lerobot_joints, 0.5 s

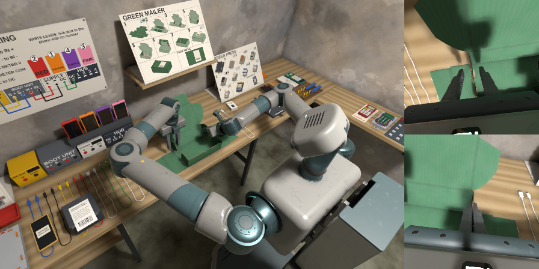R joints 84 31 -100 123 -150 87 -82, 663 -103 44, 75 -1 -66, -1 -100 0, 2. L joints 94 25 -96 89 94 -86 62, 658 113 57, 0 1 -100, -1 -100 -1, 42. Torso joints 598. Base. Camera -53 494 951, 55 -44 -71, -61 -79 2
{"right_j1.pos": 84.4, "right_j2.pos": 31.5, "right_j3.pos": -99.7, "right_j4.pos": 123.3, "right_j5.pos": -149.9, "right_j6.pos": 87.4, "right_j7.pos": -81.8, "right_grip.pos": 2, "left_j1.pos": 94.5, "left_j2.pos": 25.5, "left_j3.pos": -96.2, "left_j4.pos": 88.5, "left_j5.pos": 93.7, "left_j6.pos": -86.1, "left_j7.pos": 62.3, "left_grip.pos": 33, "t1.pos": 597.9, "forward.pos": 0.0, "left.pos": 0.0, "turn_left.pos": 0.0}

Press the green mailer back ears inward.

{"right_j1.pos": 84.3, "right_j2.pos": 31.5, "right_j3.pos": -99.8, "right_j4.pos": 123.4, "right_j5.pos": -150.4, "right_j6.pos": 87.5, "right_j7.pos": -81.7, "right_grip.pos": 1, "left_j1.pos": 94.4, "left_j2.pos": 25.5, "left_j3.pos": -96.2, "left_j4.pos": 88.6, "left_j5.pos": 93.6, "left_j6.pos": -86.0, "left_j7.pos": 62.4, "left_grip.pos": 2, "t1.pos": 597.9, "forward.pos": 0.0, "left.pos": 0.0, "turn_left.pos": 0.0}
